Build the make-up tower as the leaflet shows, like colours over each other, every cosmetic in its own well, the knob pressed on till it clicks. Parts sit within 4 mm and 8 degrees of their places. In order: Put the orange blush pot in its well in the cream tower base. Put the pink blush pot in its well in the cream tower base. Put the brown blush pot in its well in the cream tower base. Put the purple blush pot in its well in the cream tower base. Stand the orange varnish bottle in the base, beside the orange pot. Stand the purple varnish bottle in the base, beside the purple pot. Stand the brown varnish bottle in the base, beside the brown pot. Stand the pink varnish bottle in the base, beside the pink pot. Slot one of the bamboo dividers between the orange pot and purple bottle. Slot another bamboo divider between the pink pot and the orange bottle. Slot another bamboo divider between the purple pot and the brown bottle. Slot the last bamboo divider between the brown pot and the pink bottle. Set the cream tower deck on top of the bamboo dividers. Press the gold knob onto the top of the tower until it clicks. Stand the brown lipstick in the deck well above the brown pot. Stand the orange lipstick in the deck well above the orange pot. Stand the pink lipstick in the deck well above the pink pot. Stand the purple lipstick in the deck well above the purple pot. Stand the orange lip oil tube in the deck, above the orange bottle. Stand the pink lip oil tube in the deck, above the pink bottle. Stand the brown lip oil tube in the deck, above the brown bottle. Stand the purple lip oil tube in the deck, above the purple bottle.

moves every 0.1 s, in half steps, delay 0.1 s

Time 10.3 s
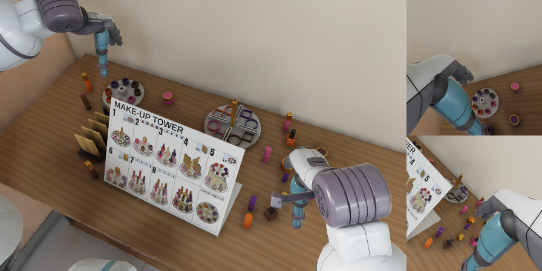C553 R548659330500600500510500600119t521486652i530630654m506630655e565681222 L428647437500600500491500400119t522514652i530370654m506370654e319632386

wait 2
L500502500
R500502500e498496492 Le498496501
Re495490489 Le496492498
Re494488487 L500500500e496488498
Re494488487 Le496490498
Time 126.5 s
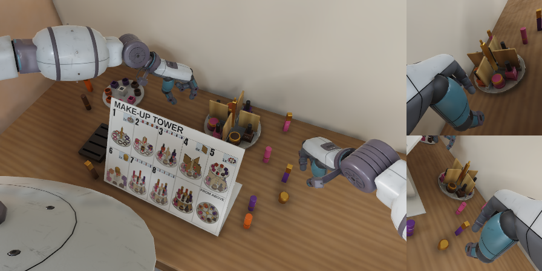C553 R569687357500600500482500598014t522534653i523582655m509554593e621604231 L473698443506600499407506464025t521474653i522410655m508446593e352611381

L404516557500460502500e454486475
L403516555500460502500
L403516555501460504500
L403518555501460504500
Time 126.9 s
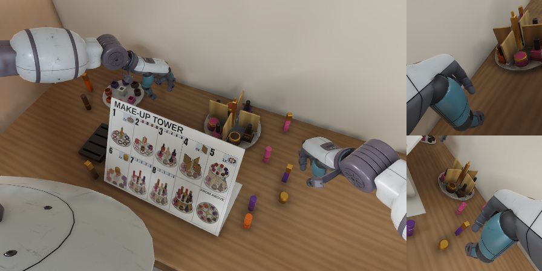C553 R569688357500600500482500598014t522534653i523582655m509554593e621603232 L451702456505600501423504436025t521474653i522410655m508446593e343610376

L404516557502462502500e470498482
L403516555502462502500
L403518555503460503500
L405518555501460504500
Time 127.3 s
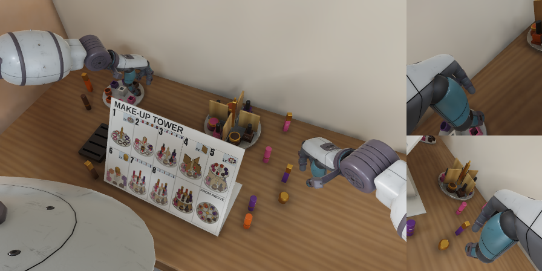C553 R569687357500600500482500598014t522534653i523582655m509554593e621604231 L431705467503600503443504418025t521474653i522410655m508446593e337610372

L409524552500462502500e485506489
L417526550502466502500e490504492
L438526538502474502500
L462526522500484502500
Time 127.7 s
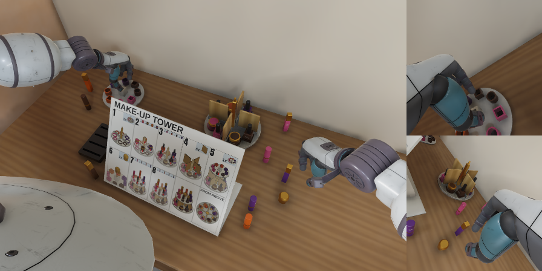C553 R568688357500600500482500598014t522534653i523582655m509554593e621604232 L416711476503600503462504408025t521474653i522410655m508446593e335612371

L484516510500492502500
hold
hold
hold
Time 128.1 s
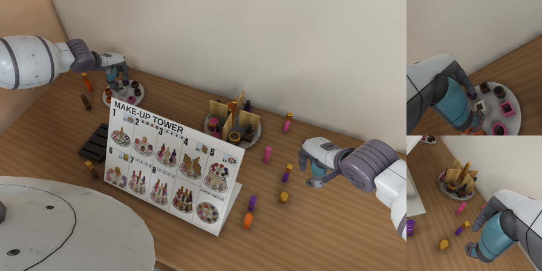C553 R569687357500600500482500598014t522534653i523582655m509554593e621604231 L415712477502600503464504407025t521474653i522410655m508446593e335613371

L500500500
R498502500t500498500i500502500 L498502500
R487514499502502500500t500494500i499505500 L498512500
R477532497t500491500i499509500 L496522499t500499500i500501500
R464558495504500501500t500490500i499509500 L496532499t500495500i500505500
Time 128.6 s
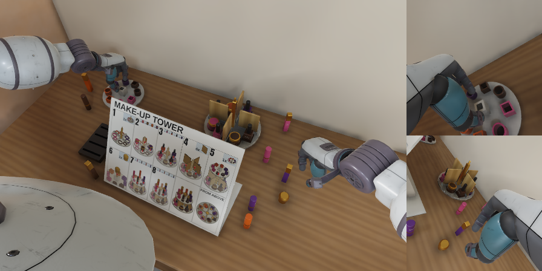C553 R567689357500600500483499599019t522531653i523585655m509555593e621605232 L415713476502600503464504407025t521474653i522410655m508446593e335614371

R460578494i499506500 L496534501
R466590495504500501500t500497500e500536527 L500534500i500505500
R479588496504500501500e499538523 L502524502t500497500i501505500
R489572498e499530516 L502514500i501505500
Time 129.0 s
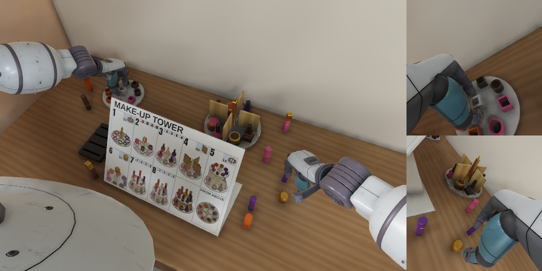C553 R560705357499600503483497598030t521523653i522593655m509555593e621612238 L414720477502600503464504407018t521469653i522415655m508446593e337616372

R495550497 Lt500497500i501505500
R500522498 Lt500497500i500505500
R500508498 Lt500497500i500505500
Lt500497500i499500500
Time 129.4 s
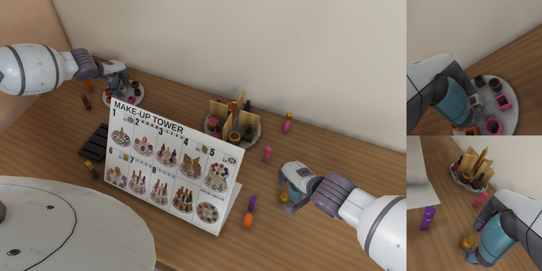C553 R559714356499600503483496598030t521523653i522593655m509555593e621615239 L414721476502600503464504407012t522466653i523420655m508446593e337617372

Lt500496500i500499500
Lt501492498i502510497m500500498
L502498500t502482495i504522493m500501496
L511486496500504500500t502474491i505530489
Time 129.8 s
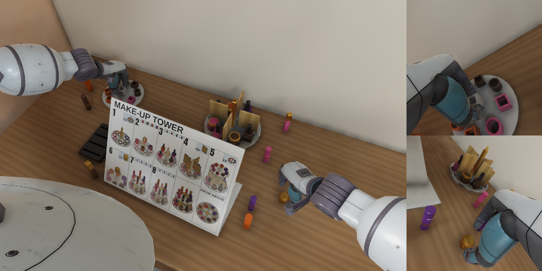C553 R559714356499600504483496598030t521523653i522593655m509555593e621615239 L414721476502600503464504407009t522464653i524423655m508446591e337617372

L528470488500512500500m500500496
L555454478500522500500t503472491m500500496e505478505
L577448467500530500500m500500496e512472510
L593446464500536500500m500500496
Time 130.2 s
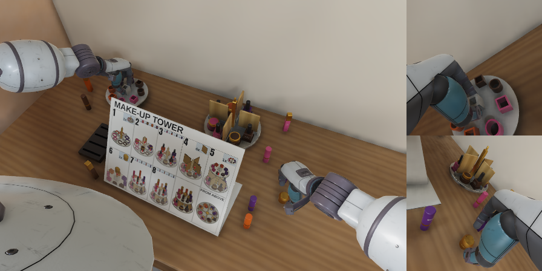C553 R559714356499600504483496598030t521523653i522593655m509555593e621615239 L424714472502600503452504413008t521464653i524424654m509446586e338613373

L594448462500540500500
L596452461498540500500m500500496
L594454462498540500500e533484522
R500500500 L596454461498540500500m500500496e535484521
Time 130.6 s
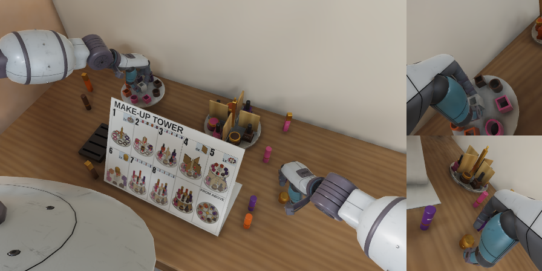C553 R559714356499600504483496598030t521523653i522593655m509555593e621615239 L443704465502600503429504429008t521464653i524424654m509446582e343610376

L596454459498540500500e537488521
L598452461498540498500m500499498e539494520
L596454461498540498500e544500523
L594456462498540498500m500498499e548502525
